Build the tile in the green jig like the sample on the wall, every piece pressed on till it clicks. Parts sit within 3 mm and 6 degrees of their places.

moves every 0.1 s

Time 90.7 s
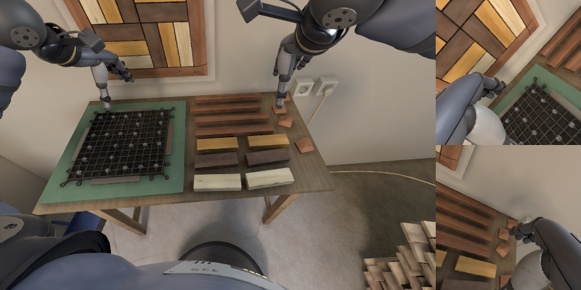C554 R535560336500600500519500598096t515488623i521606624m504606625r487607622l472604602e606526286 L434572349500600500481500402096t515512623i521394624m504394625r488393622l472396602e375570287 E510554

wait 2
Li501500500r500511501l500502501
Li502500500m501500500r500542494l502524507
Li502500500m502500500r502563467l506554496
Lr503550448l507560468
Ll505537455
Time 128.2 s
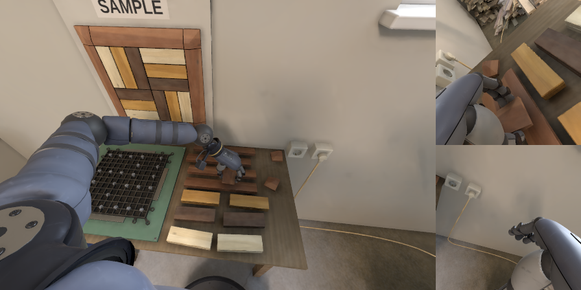C547 R615566267500600500542500591096t515488623i521606624m504606625r487607622l472604602e626550174 L510647346498600500401498516045t515483624i524422626m507423626r490458558l479459553e417572330 E524547

L475500516500481500500e479490492
L476500516500481500500
L476501515500481500500t499493499m499505498r499499499
L475500515500481501500
L475499515500481501500
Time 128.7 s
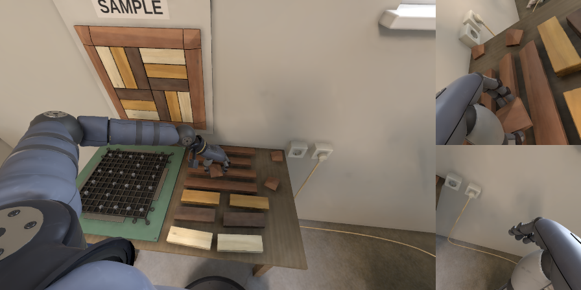C547 R615566267500600500542500591096t515488623i521606624m504606625r487607622l472604602e626550174 L497648355497600499402497480045t515483624i524422626m506423625r490458557l479459553e406568326 E524547

L476500515500481500500
L476500516500481500500
L476500516500481500500
L476500515501481500500
L476500515501481500500
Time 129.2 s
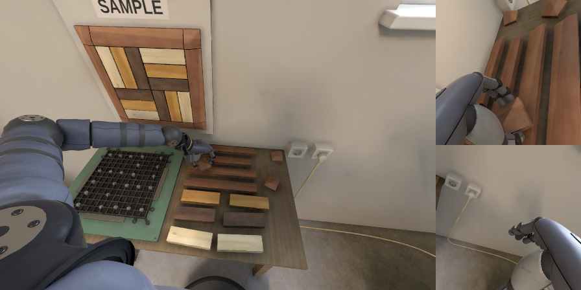C547 R615566267500600500542500591096t515488623i521606624m504606625r487607622l472604602e626550174 L484647364498600499415498447045t515483624i524423626m506423625r490458557l478459552e398567320 E524547

L475500515500482500500
L475500516500481500500
L476500515500481500500
L476500515500481501500
L476500515500481501500
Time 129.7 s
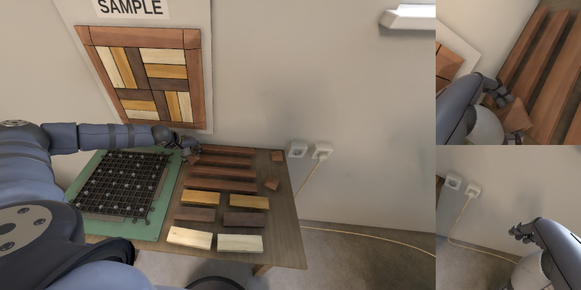C547 R615566267500600500542500591096t515488623i521606624m504606625r487607622l472604602e626550174 L471648372498600498439497421045t515483624i524423626m506423625r490458557l478459552e393566316 E524547

L476500516500481500500e496497497
L476500516500481500500
L476499516500481500500
L476500515500482500500
L477500514500483500500
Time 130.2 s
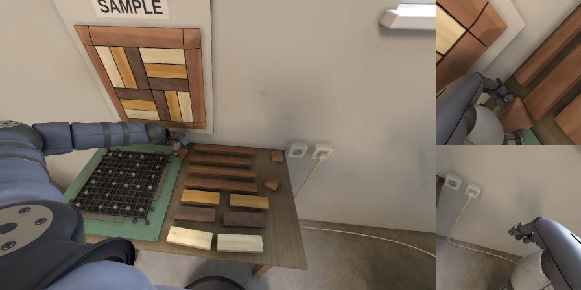C547 R615566267500600500542500591096t515488623i521606624m504606625r487607622l472604602e626550174 L458647380499600497470497405045t515483624i524423626m506423625r490458557l478459552e391565314 E524547

L480500512500485500500
L484500510500487501500
L490500507500491501500
L496499503
hold
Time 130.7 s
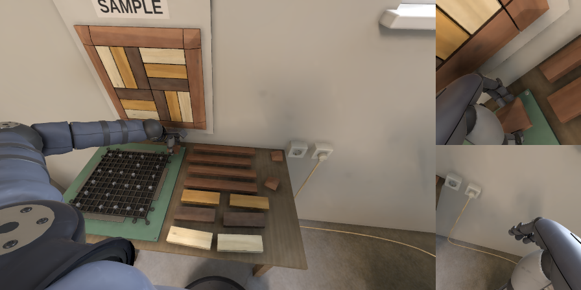C547 R615566267500600500542500591096t515488623i521606624m504606625r487607622l472604602e626550174 L451647385499600497489497401045t515483624i524423626m506423625r490458557l478459552e391566314 E524547

hold
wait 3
L501500500
hold
hold
hold
